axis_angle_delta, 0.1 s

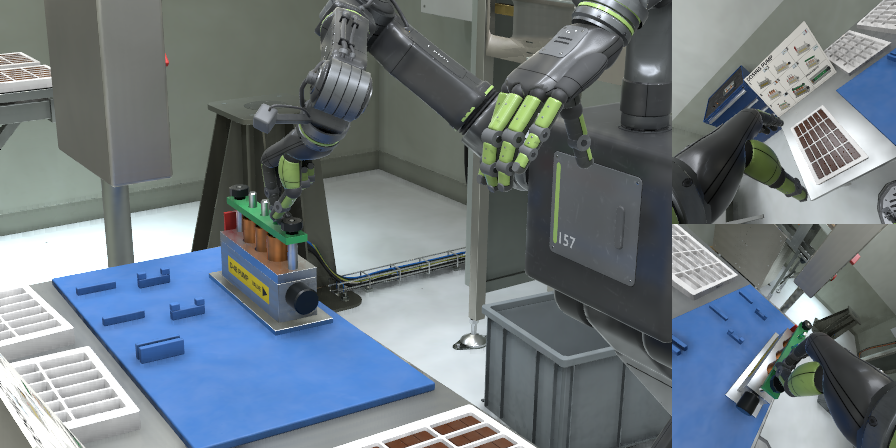R 418 -264 165, 1 -3 -100, 12 -99 3, 0, tips 26 55 116, 17 55 124, 7 55 123, -10 43 56, -22 42 51. L 373 206 343, 0 0 -100, -100 0 0, 96, tips 15 12 123, 21 -106 124, 4 -106 125, -13 -107 122, -28 -104 102. Base. Camera 1030 991 625, -46 -83 -32, -87 49 -1

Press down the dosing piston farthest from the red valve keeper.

right position: -0.1 0.2 0.1; rotation: 0.05 0.78 0.62 0.1; thumb: -0.8 0.0 0.0; index: 0.4 -1.0 -0.3; middle: -0.2 -0.8 -0.3; ring: 0.0 0.1 -0.2; little: 0.0 0.1 -0.2
left position: -0.1 0.2 0.0; rotation: -0.92 -0.40 -0.02 0.1
base: 0.0 0.0 0.0
